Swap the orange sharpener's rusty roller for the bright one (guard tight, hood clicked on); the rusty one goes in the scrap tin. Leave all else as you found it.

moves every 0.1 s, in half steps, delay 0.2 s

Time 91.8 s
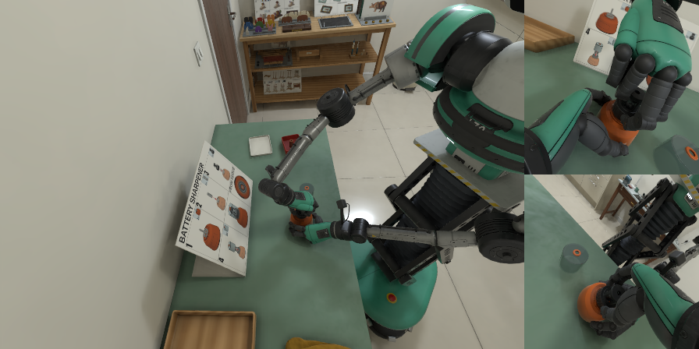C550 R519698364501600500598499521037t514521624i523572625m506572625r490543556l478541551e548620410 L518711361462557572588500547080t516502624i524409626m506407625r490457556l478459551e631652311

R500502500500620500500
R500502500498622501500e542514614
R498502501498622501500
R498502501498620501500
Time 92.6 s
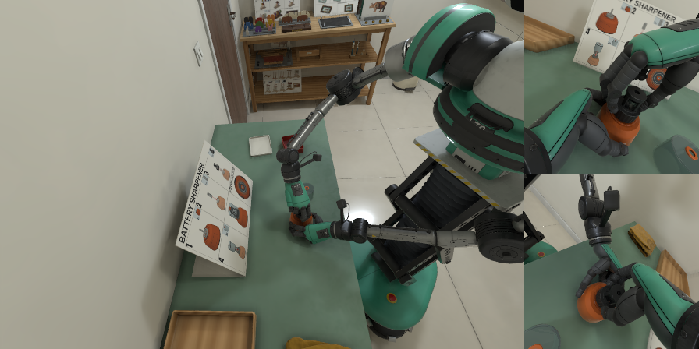C550 R519698364500600501517501401037t514521624i523573625m507572625r490543556l478541551e563625448 L518711361462557572588500547080t516502624i524409626m506407625r490457556l478459551e631651311

R502502499500596500500
R501502497501598502500e575562479
R499502498501604502500
R499502498501614502500t505529491
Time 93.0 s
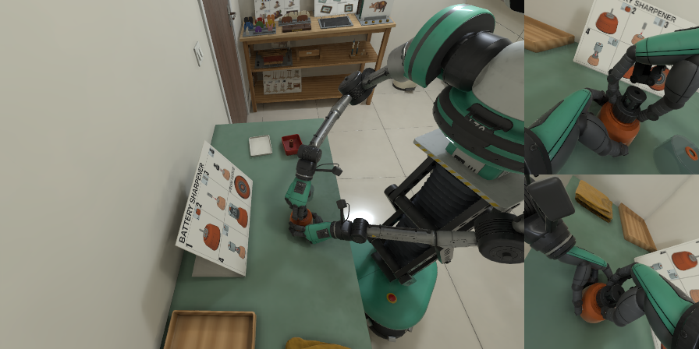C550 R519698364501600499448500415037t513521624i523572625m507572625r490543556l478541551e577632453 L518711361462557572588500547080t515502624i524409626m506407625r490457556l478459551e631652311

R499502498501620502500
R498502501503622501500
R500502500502624499500e525538372
R501502497502624499500e471512395
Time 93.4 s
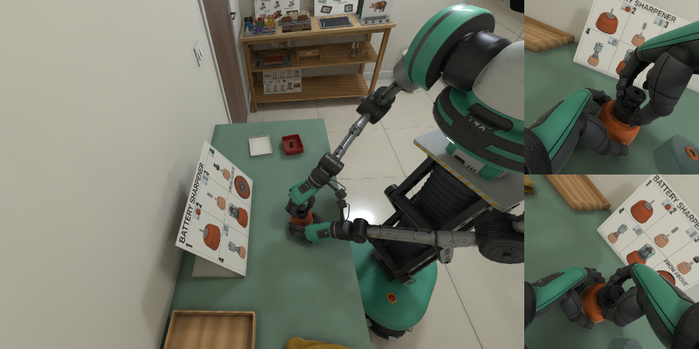C550 R519697364500600499402500479037t514520624i523572625m507572625r490543556l478541551e594648438 L518711361462557572588500547080t515502624i524409626m506407625r490457556l478459551e631652311

R501500497504596499500t502516497i499492499m500494499e456498426
R499500498504548499500t501500500i500499500m500499500
Rt500499500i500501500m500501500
Rt501499500i500502500m500502500
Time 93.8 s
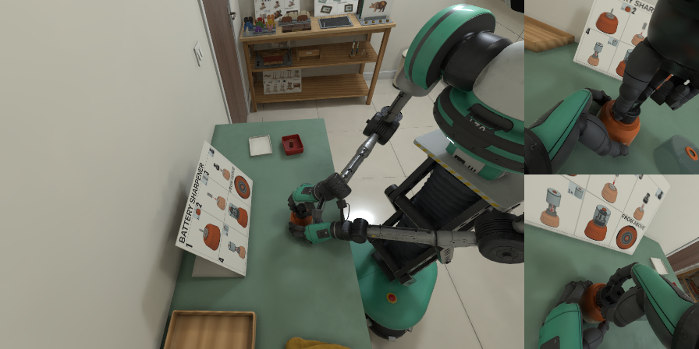C550 R519697364499600499418500558037t514520624i523572625m507572625r490543556l478541551e592652417 L518711361462557572588500547080t515502624i524409626m506407625r490457556l478459551e631652311

Rt501499500i500503500m500502500
Rt501498500i500503500m500503500
Rt501495500i500505500m500506500r500498504l500499502 Lt501454495
Rt501496500r500499504l500498505
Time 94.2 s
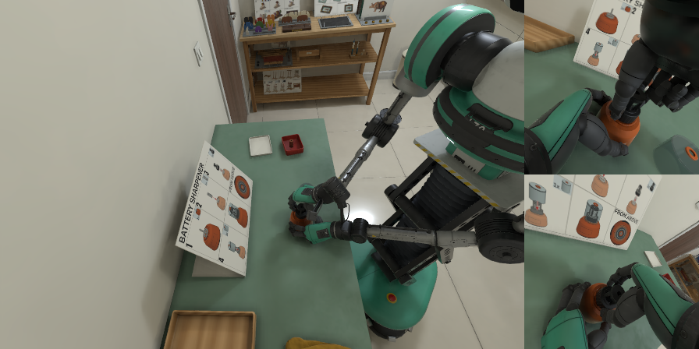C550 R519698364500600500422500562043t514517624i523575625m507574625r490543556l478541551e592652415 L518711361462557572588500547080t515502624i524409626m506407625r490457556l478459551e631652311

Rt501498500r500498507
L500500500
R500500500500474500500t500501500r500501503l500500502
R498500501500426500500r500500502
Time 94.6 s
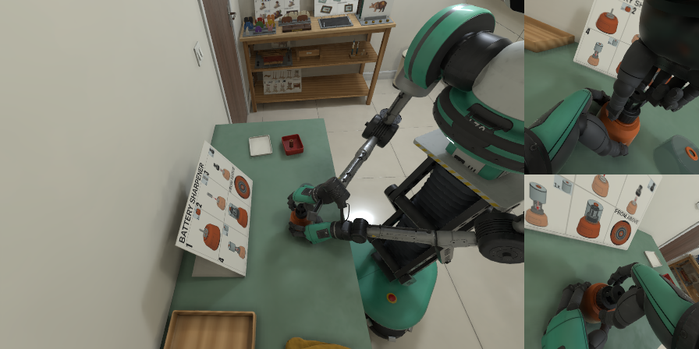C550 R519698364500600500422500562051t515513624i523579625m507580625r490541562l478539556e591652415 L518711361462557572588500547080t515502624i524409626m506407625r490457556l478459551e631652311

R499500503500392500500r500500502l501500502e488474626
R501500502498378501500
R503500501497376499500r500499501l501500502
R503498498499378498500e441422607
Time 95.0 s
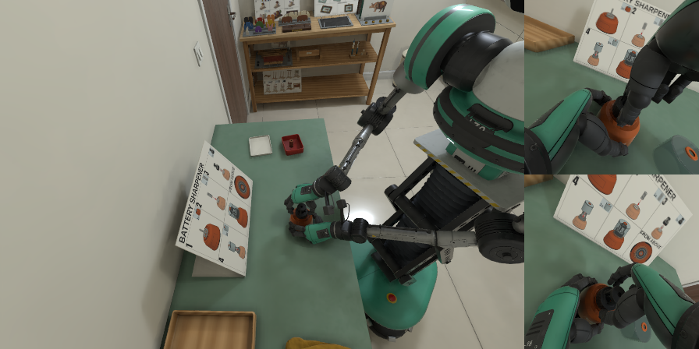C550 R518698364500600501401500511051t515514624i523579625m507580625r490541565l479539558e591650429 L518711361462557572588500547080t515502624i524409626m506407625r490457556l478459551e631652311

R502498499499384498500r500500501
R499498503497396499500
R498498504497406499500
R497498502497412499500
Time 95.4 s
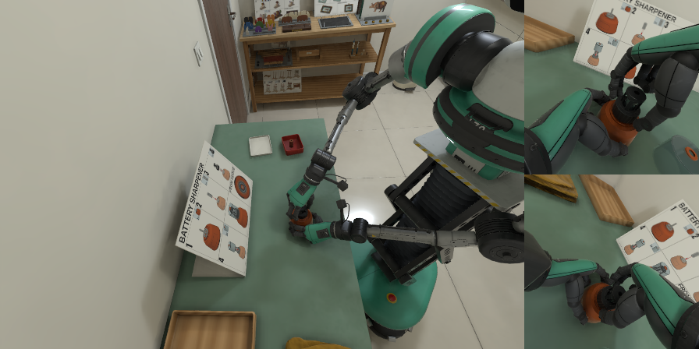C550 R519698363500600501428501431051t515514624i523579625m507580625r490540566l479539559e579635451 L518711361462557572588500547080t515502624i524409626m506407625r490457556l478459551e631651311

R497498502497416499500
R497498502498416497500
R497496499498406497500
R499496496497394499500
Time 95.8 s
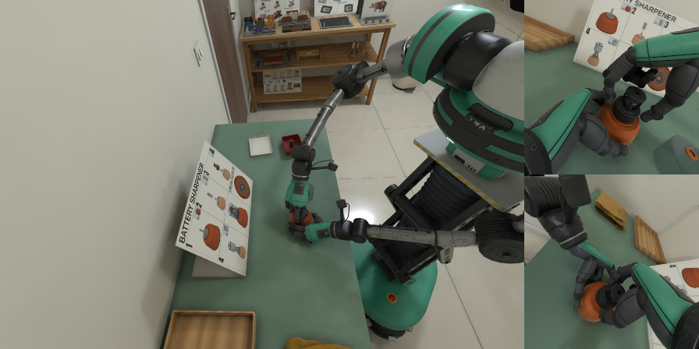C550 R519698364499600501483501401051t515514624i523579625m507580625r490540566l479539560e567624454 L518711361462557572588500547080t515502624i524409626m506407625r490457556l478459551e631651311

R501498497497386499500
R501498497499380498500
R501496497502378499500e444486388
R501496497502378499500t500501500i501499500m500499500
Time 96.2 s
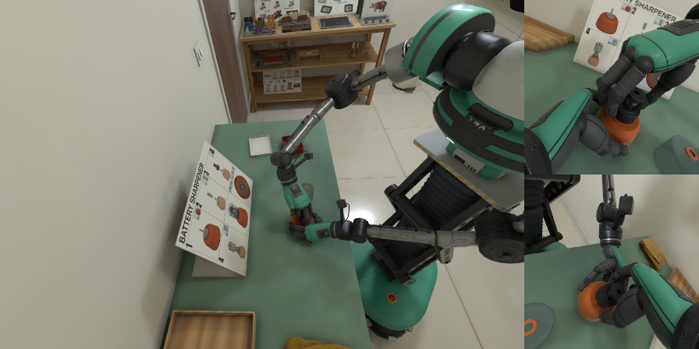C550 R518698364499600499557500418051t515514624i523579625m507580625r490540566l479539560e559625441 L518711361462557572588500547080t515502624i524409626m506407625r490457556l478459551e631651311

R500496500502378499500t500505500i501495500m500495500e462470389
R500496500502378499500i500495500
R497496499503412501500t500505500i500495500m500495500
R500498500503460501500t500504500i499500500m499500500
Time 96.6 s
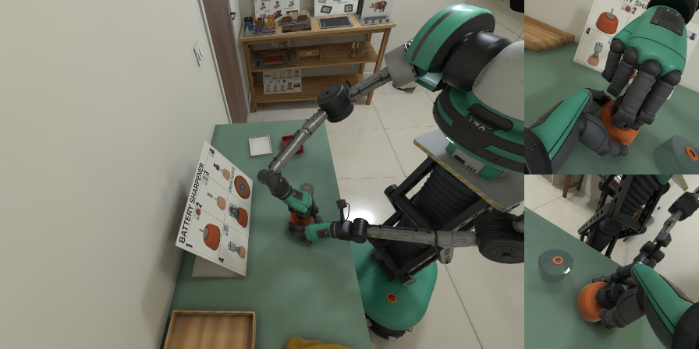C550 R519698364500600499600500493045t515516624i524576625m507577625r490540566l479539560e549622418 L518711361462557572588500547080t515502624i524409626m506407625r490457556l478459551e631652311

Rt500504500m500501500
Rt500501500i500498500m500499500
Rt501510498i500492499m500493498r500500498l500500499
Rt502521495i499487498m500487497r500500497l500500497
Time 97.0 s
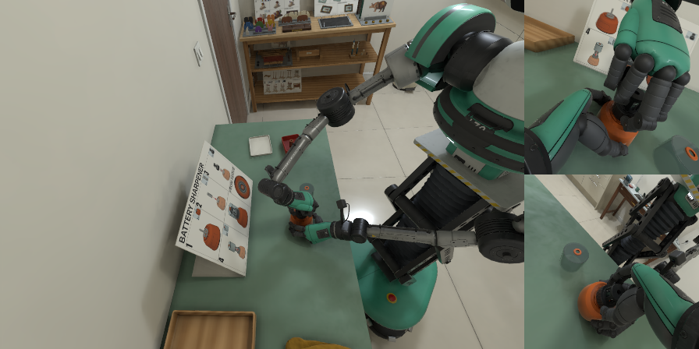C550 R518698364500600500598500522041t515520624i523576626m506576626r490540566l479539560e547619410 L518711361462557572588500547080t515502624i524409626m506407625r490457556l478459551e631651311

R500500500500516500500t503527492i499485496m500485495
R498500501500560500500r500500497l501500497
R498500501500600500500t503528492i498485497m499485496r500500497e511514577
R499500503499618498500r500500497l501501498
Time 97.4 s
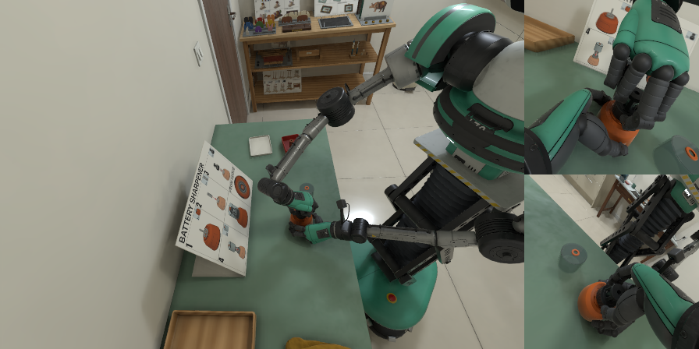C550 R519698364500600500599500512037t515522624i524574625m507574625r490540563l479540557e548619410 L518711361462557573588500547080t515502624i524409626m506407625r490457556l478459551e631651311

R499500503499622498500t503527492r500500497l500500498
R499500503500624500500l500500498
R501502502498622501500i498484496r500501497l500500498e549500614
R501502502498614501500
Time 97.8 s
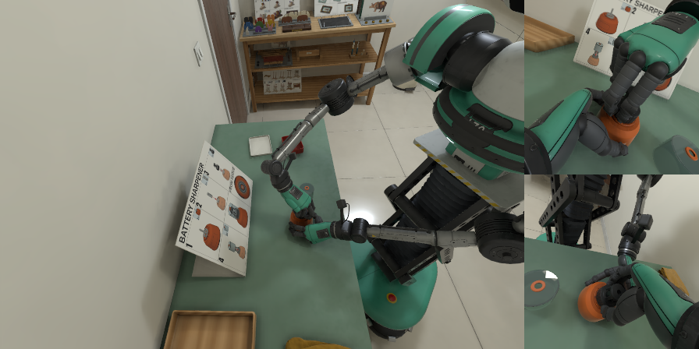C550 R519698364501600501574500433037t515522624i524574626m506574625r490540560l479540554e552623429 L518711361462557572588500547080t515502624i524409626m506407625r490457556l478459551e631652311

R502502503498608501500
R501502502500604500500r499501498l500501499e547496563
R503502501498598501500e558526540
R504502499498592501500e573550519
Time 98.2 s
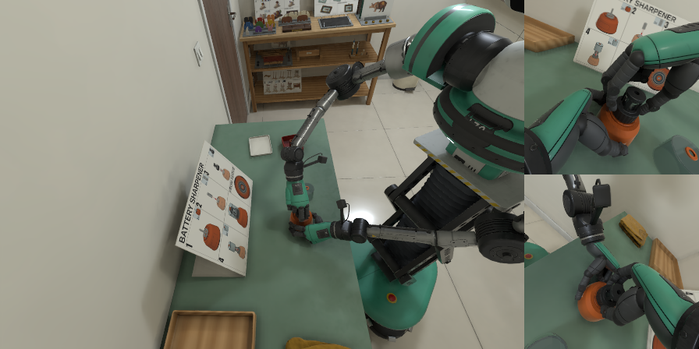C550 R519698364500600501501501400037t515522624i523574625m506574625r491541558l479540552e562622450 L518711361462557573588500547080t515502624i524409626m506407625r490457556l478459551e631652311

R503502501498592501500
R502502499500592500500r500501499l500501499e570562482
R502502496501598502500
R501502497501612502500
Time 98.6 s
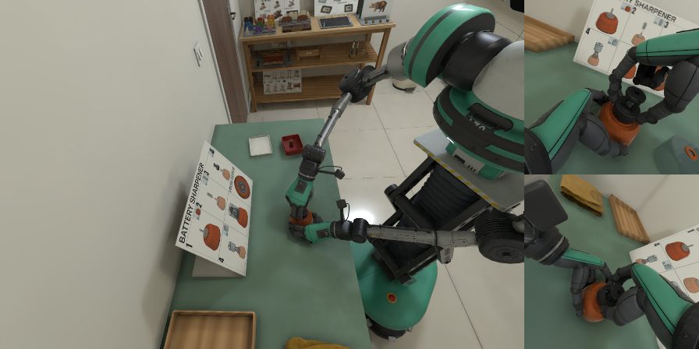C550 R520698364501600499438500422037t515522624i523574625m506573625r490542556l478541552e575630455 L518711361462557573588500547080t515502624i524409626m506407625r490457556l478459551e631651311

R501502497501622502500
R501502497503624501500
R501502497502622499500e531548366
R501502497502622499500t502527492i499486497m500487496e493522377
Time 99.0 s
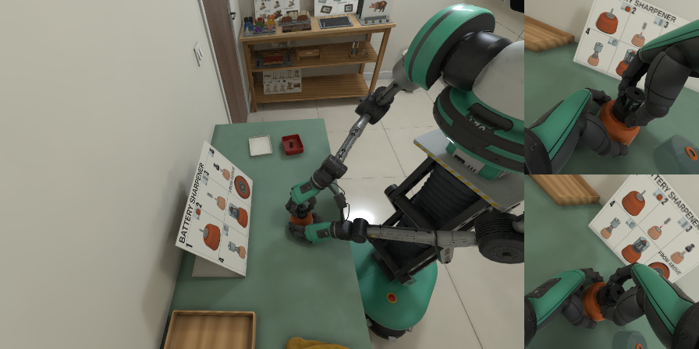C550 R519698364500600499400500492037t515521624i523573625m506573625r490543556l478542551e591646441 L518711361462557573588500547080t515502624i524409626m506407625r490457556l478459551e631652311

R502500496503592501500t501513497i500493499m500494498e472504415
R502500496503544501500t500499500i499500500m500500501
Ri499501500m500501500
R502500499t501498500i499502500m500501500
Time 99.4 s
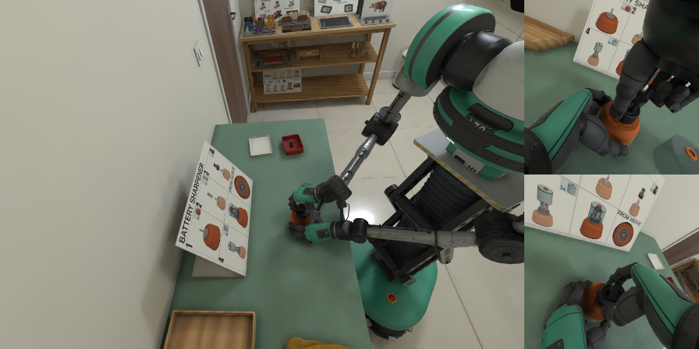C550 R519698364499600500421500561038t515521624i524574625m506574625r490543556l478542551e592652418 L518711361462557573588500547080t515502624i524409626m506407625r490457556l478459551e631651311

Rt501498500i500502500m500501500
Rt500497500i500503500m500502500
Rt500494500i500506500m500505499r500498503l500499501
Rt500496500i500504500m500505499r500498506l501498505
Ri500501500m500502500r500499505l500498504
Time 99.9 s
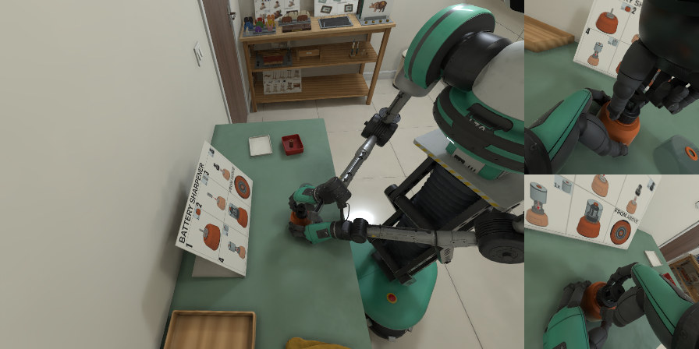C550 R519698363499600500422500562044t515518624i523577626m506577626r490543556l478542551e591652416 L518711361462557573588500547080t515502624i524409626m506407625r490457556l478459551e631652311

Rr500500503l501499506
R498500501500470500500r500500502
R498500501500422500500r500500502l501499504e492486589
R498500501500388500500r500500502l500500502
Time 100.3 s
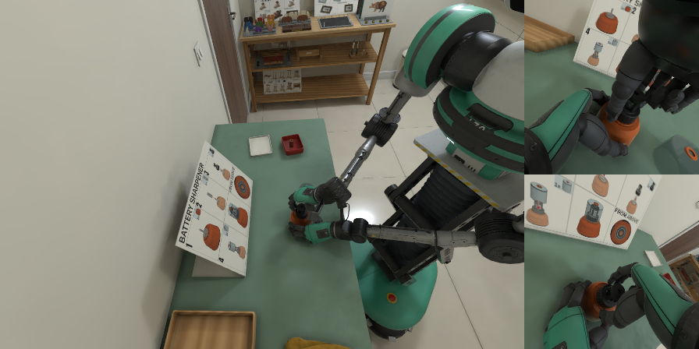C550 R519698363500600500422500562052t515514624i523580626m506580625r490541561l478540556e591652416 L518711361462557573588500547080t515502624i524409626m506407625r490457556l478459551e631652311

R501500502500378500500r500500502l500500501
R501500502500378500500r500500502e457434620 Lt503454495m500521498
R500498500498378501500r500500502
R498496501497384499500
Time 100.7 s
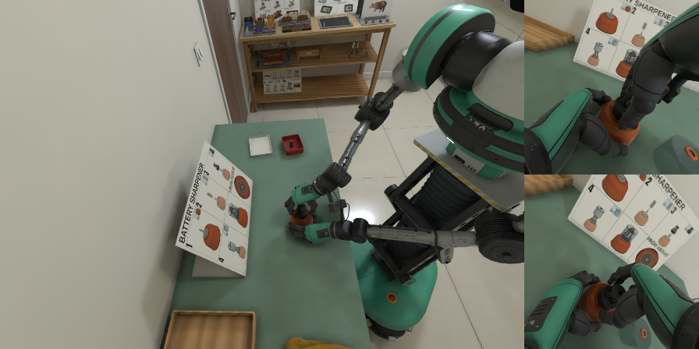C550 R519698364500600501400500497051t515514624i523580626m506580626r490541564l479539559e588646437 L518711361462557572588500547080t515502624i524409626m506407625r490457556l478459551e631652311

R498498501496398498500
R497498502496408498500
R497496502497414499500
R495496503497418499500
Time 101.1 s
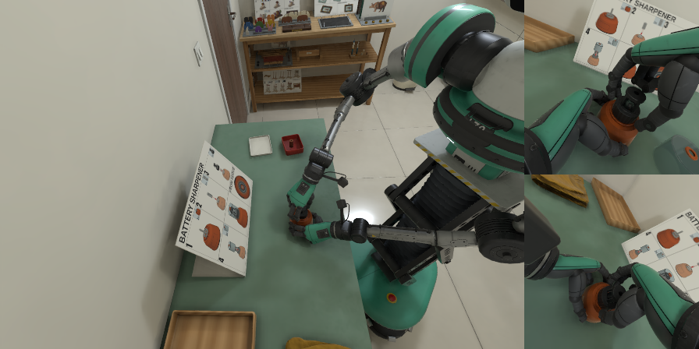C550 R520698363500600501435501424051t515514624i523580626m506580626r490541566l479539559e575630454 L518711361462557572588500547080t515502624i524409626m506407626r490457556l478459551e631651311

R496498501499418498500
R497498499499408498500
R499496496497398499500
R499496496497390499500
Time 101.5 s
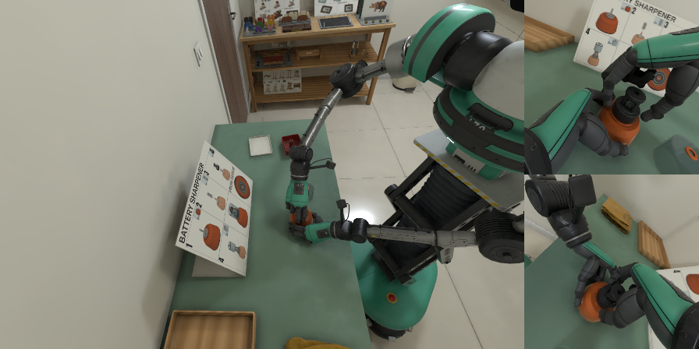C550 R519699364500600501491501400051t515514624i523580626m506580626r490541566l479539559e565623452 L518711361462557572588500547080t515502624i524409626m506407626r490457556l478459551e631651311

R501498497499382498500
R499498498502378499500e444488388
R499496498502378499500m500499500
R497496499502378499500t500505500i500495500m500495500
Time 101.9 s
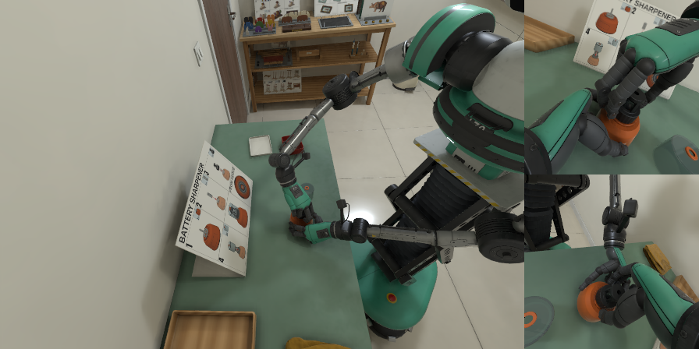C550 R519699364500600499564500424051t515514624i523580626m506580626r490541566l479539559e556625436 L518711361462557572588500547080t515502624i524409626m506407626r490457556l478459551e631651311

R499496498502378499500m500495500
R499496498503408501500t500505500i500495500m500495500
R500496500503456501500t500504500m500494500
Rt500504500i500499499m500499499
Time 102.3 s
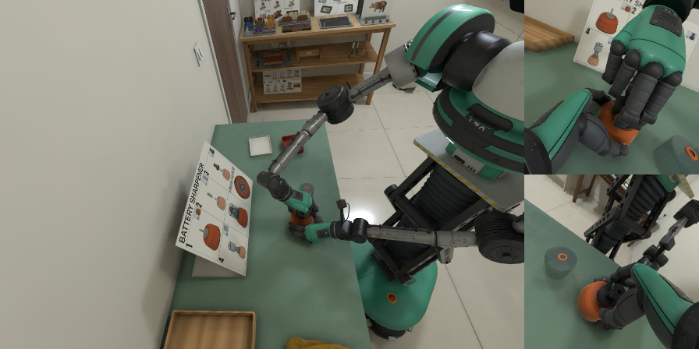C550 R519699364500600499600500502044t515517624i523577626m506576626r490541566l479539559e548621413 L518711361462557572588500547080t515502624i524409626m506407626r490457556l478459551e631652311

Rm500500499
Rt500505499i500496499m500495498
R500500500500530500500t501515497i499490499m500489497r500500498l500500498
R500500500500578500500t502525493i499485497m500484495r500500497l501500497e505508554
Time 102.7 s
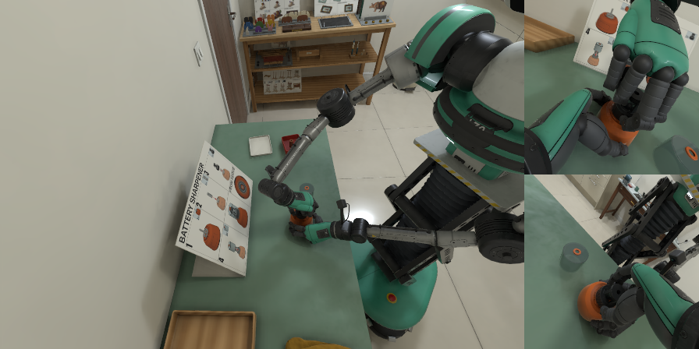C550 R519698364500600500598500521041t515520624i523577625m506575625r490541566l479539559e548620410 L518711361462557572588500547080t515502624i524409626m506407626r490457556l478459551e631652311

R498500501500610500500t503526492i499485497m500484495
R497500502499622498500t503527492r500500497l501501497
R498500504499624498500r500500497
R499500503500624500500l500500498
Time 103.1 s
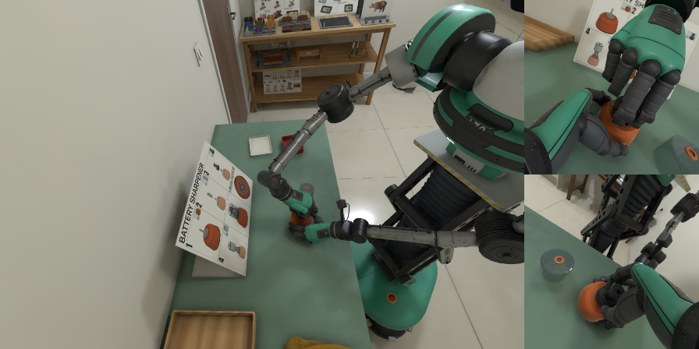C550 R519698364500600501597500474037t515522624i524574625m506573625r490540563l479539557e549622419 L518711361462557573588500547080t515502624i524409626m506407626r490457556l478459551e631651311

R499500503498620501500i497485497r500500497l500500498e549496609
R499500503498616501500
R499500503498610501500r500501497l500501498
R501502502498602501500e553510554
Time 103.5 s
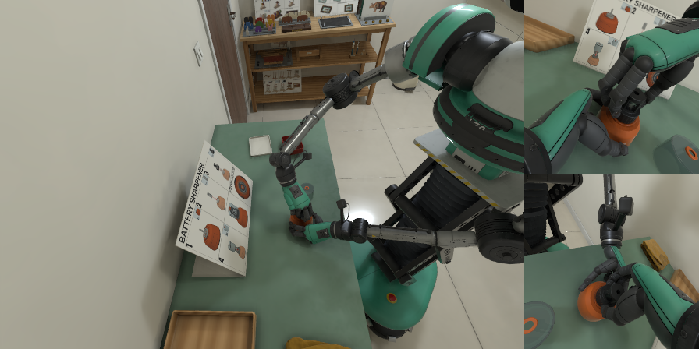C550 R519698364500600501541501409036t515522624i525574625m506573625r490540560l479540554e559624442 L518711361462557573588500547080t515502624i524409626m506407626r490457556l478459551e631651311

R502502499498596501500e570544530
R502500499498594501500r499501499l500501499e578560508
R500500500498594501500
R500502500501598502500
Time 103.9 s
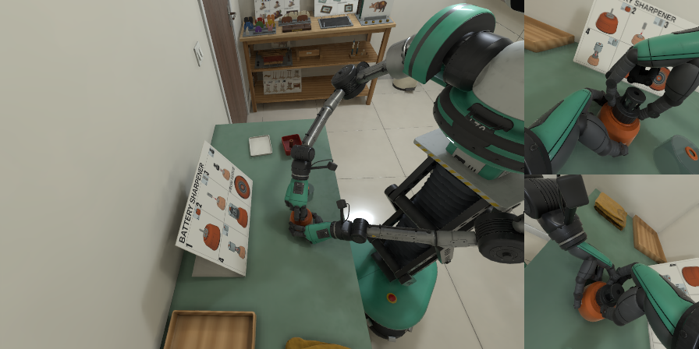C550 R519698364501600500467500406036t516522624i524574625m506573625r490541557l478541552e570626454 L518711361462557573588500547080t515502624i524409626m506407626r490457556l478459551e631651311

R502502499501608502500m500486496r500501499l500500499
R500500500501618502500
R500500500501624502500
R499500498503626501500
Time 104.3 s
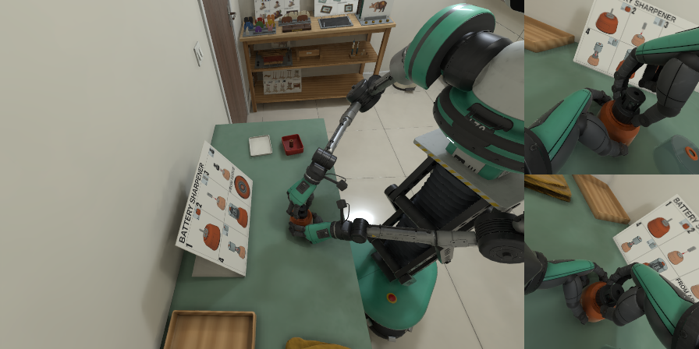C550 R519698364500600499413500451036t516522624i524574625m506572625r490542556l478542551e585640448 L518711361462557572588500547080t515502624i524409626m506407626r490457556l478459551e631651311

R501500497502624499500e510534371
R501500497503608501500t501519496i499491499m500491498e477510400
R501500497503564501500t500505500i500498500m500498500
Rt501500500i500501500m500501500
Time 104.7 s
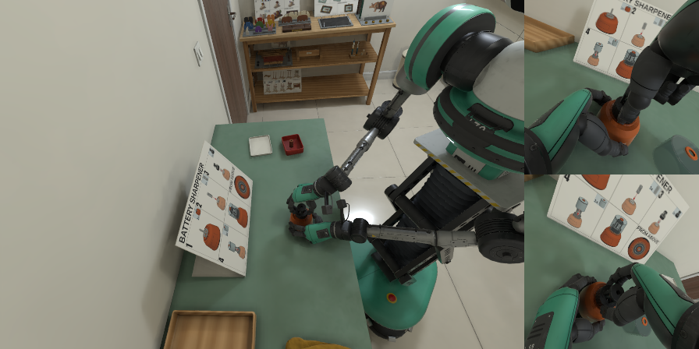C550 R519698364500600499408501538036t515521624i524573625m506572625r490543556l478542551e595652423 L518711361462557573588500547080t515502624i524409626m506407626r490457556l478459551e631651311

R500500500t501499500i500502500m500501500
Rt501499500i500502500m500502500
Rt501498500i500503500m500502500
Rt501494500i500506500m500506500r500499502l500499501
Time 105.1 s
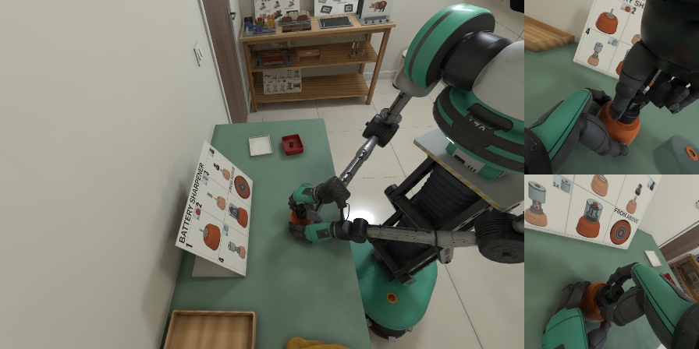C550 R519698364500600500422500562040t515519624i524575625m506574626r490543556l478542551e592652416 L518711361462557572588500547080t515502624i524409626m506407626r490457556l478459551e631652311

Ri500504500r500497503l501497503
Rt500497500i500501500r500498506l501498505
Rr500499504
R500500500500486500500r500500503
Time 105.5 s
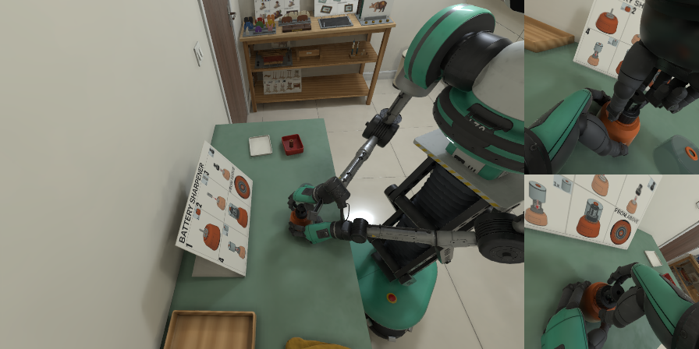C550 R519698364500600500422500562051t516514624i524580625m506580626r490540558l478540553e592652415 L518711361462557572588500547080t515502624i524409626m506407626r490457556l478459551e631652311

R500500500500442500500r500500502l500501503e496492570
R498500501500400500500r500500502
R501500502500380500500r500500502l500500502
R502500499498376501500r500500502e465442627
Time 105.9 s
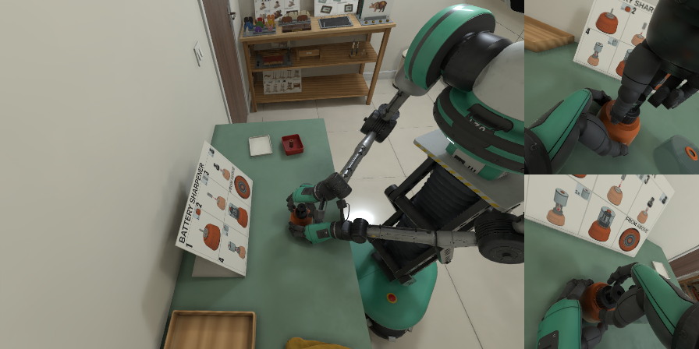C550 R519698364500600500408500538051t516513624i524579625m506580626r490540563l478540557e592652421 L518711361462557573588500547080t515502624i524409626m506407626r490457556l478459551e631652311

R502500499497376499500r500500502l501500501
R500498500497382499500r500500502l501500501
R500496500497394499500
R498498501497404499500l500499501
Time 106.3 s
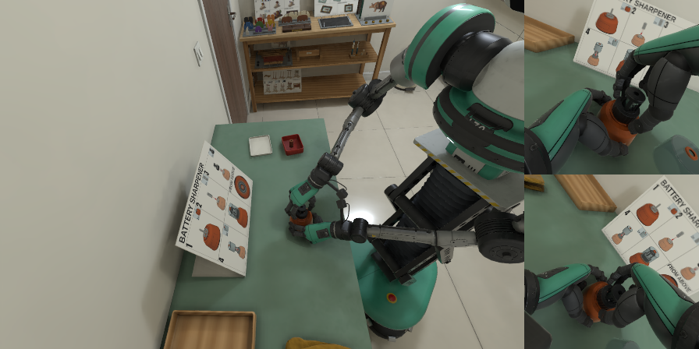C550 R519699364500600501413500451051t515513624i524579625m506580626r490540565l479540559e584641446 L518711361462557572588500547080t515502624i524409626m506407626r490457556l478459551e631651311

R497498502497410499500
R495498503499414498500e442452496
R496496501499416498500
R497496499498410497500
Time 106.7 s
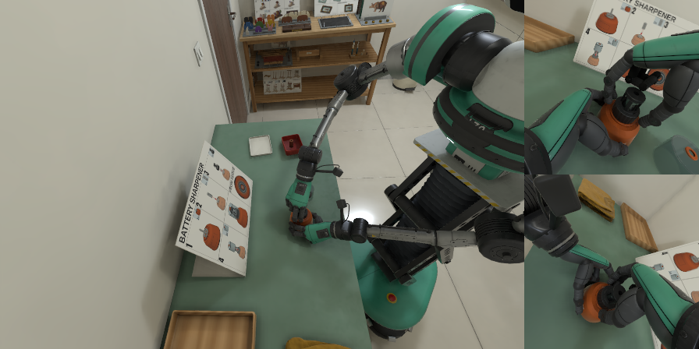C550 R519699364499600501464501407051t515513624i524579625m506580626r490540566l479539560e571626455 L518711361462557572588500547080t515502624i524409626m506407626r490457556l478459551e631651311

R499498498498398497500
R499498496497388499500
R499496496497382499500
R501496497499380498500
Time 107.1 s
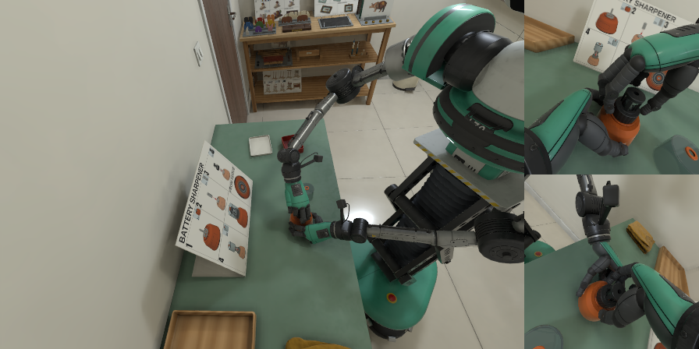C550 R519699364500600501533501405051t515513624i524579625m506580626r490540566l479539560e562624447 L518711361462557572588500547080t515502624i524409626m506407626r490457556l478459551e631651311

R501498497502378499500
R501498497503376501500t500505500i500495500m501494500e456470383
R499496498503376501500
R497494499502400499500t499505500i500495500m500494500
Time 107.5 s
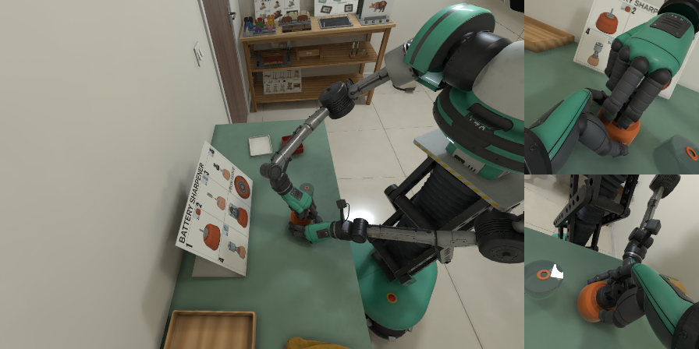C550 R519699364500600499594500465051t515514624i524579625m506580626r490540566l479539560e552624425 L518711361462557572588500547080t515502624i524409626m506407626r490457556l478459551e631651311

R499496498503448498500t499504500i499495500m500499500
R498498501503484501500t500504500i499499500
Rt500504500
Ri500496499m500496499
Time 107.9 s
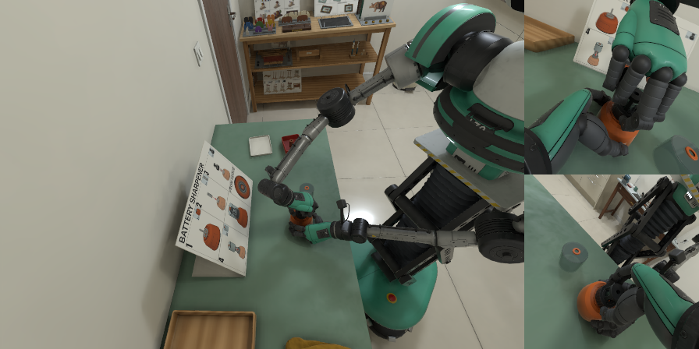C550 R519698364501600500598499521041t515519625i524575626m506575626r490540566l479539560e548619409 L518711361462557573588500547080t515502624i524409626m506407626r490457556l478459551e631651311

R500500500502522499500t501514497i500490498m500491497r500501498l500501498
R498500501500570500500t503524493i499485497m499486495r500500497l501500497
R497500502500606500500t503528491i498484496m499485495r500500497l501500497e512516586
R498500504500620500500t503524493i498486497m499487496r500500497l501501497
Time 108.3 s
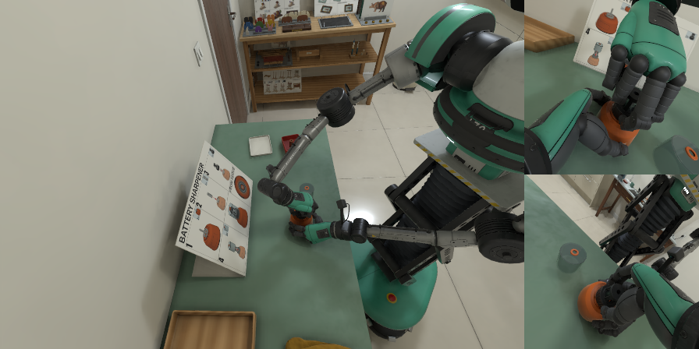C550 R519699364500600500600500509038t514521624i524574625m507574625r490540565l478539559e548620410 L518711361462557573588500547080t515502624i524409626m506407626r490457556l478459551e631651311

R498500504499622498500t503526492i498484497m500486496r500500497l501500497
R498500504498622501500r500500497l500500498
R498500504498620501500r500500497l500500498e548498612
R498500504498614501500r500501497l500500498
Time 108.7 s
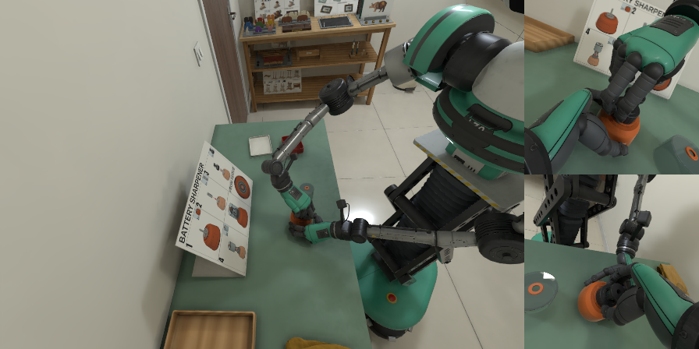C550 R518699364501600501571500430036t515523624i524574625m506573625r490540561l479540555e552623430 L518711361462557572588500547080t515502624i524409626m506407626r490457556l478459551e631652311

R498500504498608501500
R501500504498596501500i498483496r500501498l500501498
R501500502498586501500e543510539
R501502502500582500500
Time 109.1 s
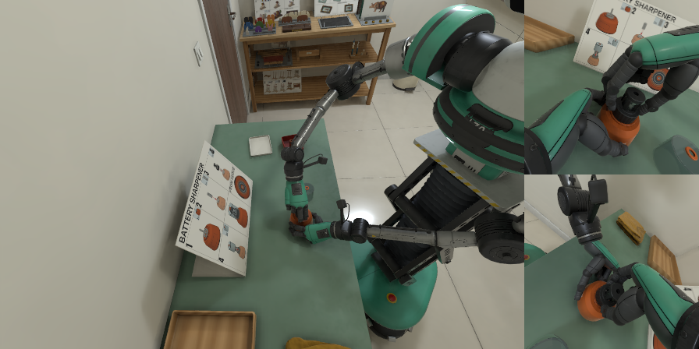C550 R519699365501600500498500400036t516523624i524575626m506573625r490541558l479540553e562622450 L518711361462557573588500547080t515502624i524409626m506407626r490457556l478459551e631652311

R501500502501582502500r499501499l500501499e552538509
R501500502501582502500
R500500500501590502500
R500500500501604502500i498484496r500502499
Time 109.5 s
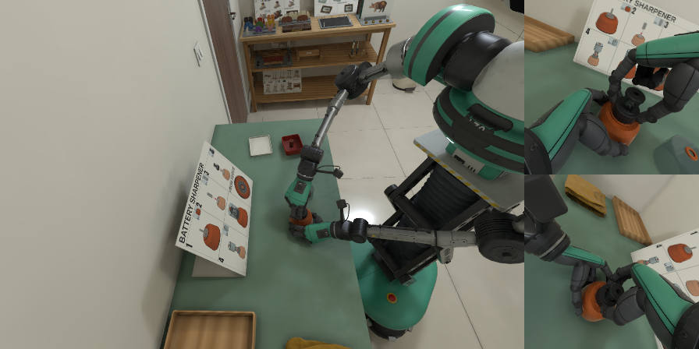C550 R519698365500600500442500419036t516522624i524574625m506573625r490542557l478541551e571626456 L518711361462557572588500547080t515502624i524409626m506407626r490457556l478459551e631652311

R500500500501616502500
R500500500501622502500
R502500499503622501500e539564378
R501500497502622499500
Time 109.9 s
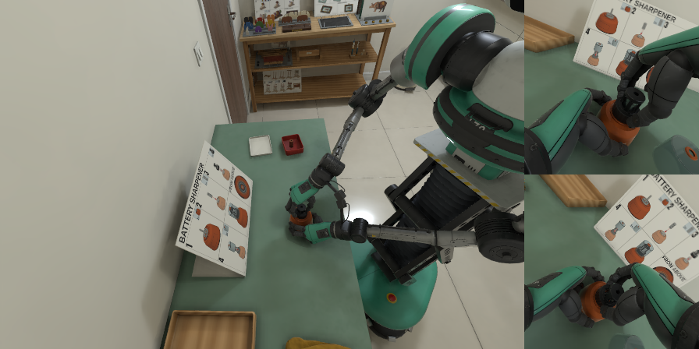C550 R519698365500600499401500483036t516521624i524573625m506572625r490543556l478542551e584641446 L518711361462557572588500547080t515502624i524409626m506407626r490457556l478459551e631651311

R501498497502608499500t500519496i499491499m500492498
R502498499503562501500t500505500i500498500m500499500
R502498499503520501500t501500500i500501500m500501500
R502500499t501499500i500502500m500502500
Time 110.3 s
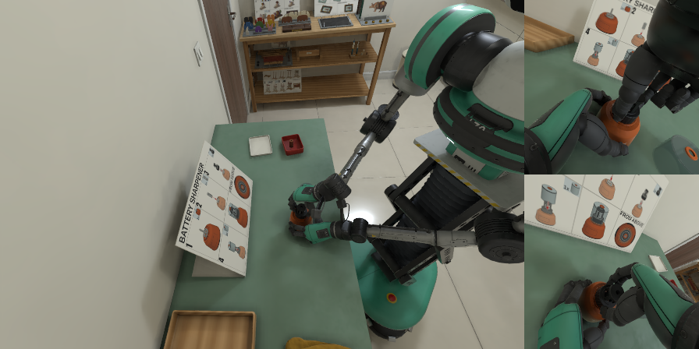C550 R519698364500600499420500560037t515520624i524573625m506572625r490543556l478542551e591651420 L518711361462557573588500547080t516502624i524409626m506407626r490457556l478459551e631651311

Ri500503500m500502500
Rt500499500i500503500m500503500
Rt500494500i500506500m500506500r500499502l500499501
Ri499504500r500496504l501497503
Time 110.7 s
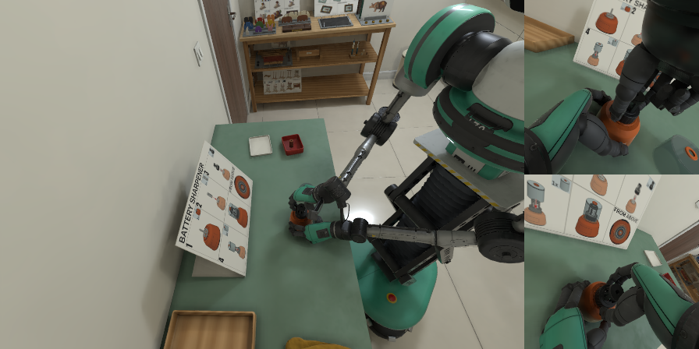C550 R519698365499600500422499562042t516518625i524576625m507574625r490543556l478542551e591652417 L518711361462557572588500547080t515502624i524409626m506407626r490457556l478459551e631651311

Rt500496500i499502500r500499505l501498505
Rt499500500r500499503
R500500500500486500500r500501504l500500502
R497500499500442500500l500500502e492490568
